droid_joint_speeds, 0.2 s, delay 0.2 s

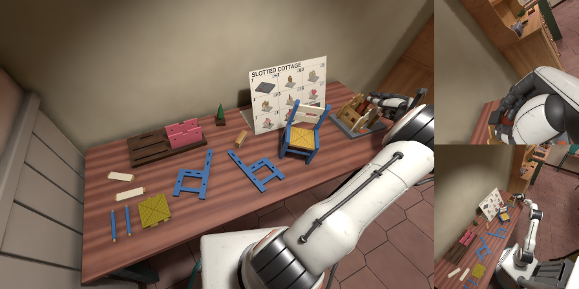R joints 60 47 77 93 41 -50, 649 -627 179, 90 26 -36, 23 -97 -10, 14, tips 22 47 176, 34 82 178, 10 84 178, -14 61 79, -31 59 72. Torso joints 485. Base. Camera 17 145 726, 63 -6 -78, -10 -99 0

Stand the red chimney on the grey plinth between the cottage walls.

[0.00, 0.00, 0.00, 0.00, 0.00, 0.00, 1.00, -0.016, -0.156, 0.065, 0.010, 0.059, 0.019, 0.006, 0.090, 0.043, 0.000, 0.000, 0.000, 0.000, 0.000, 0.000, 0.000, 0.000, 0.000, 0.00]
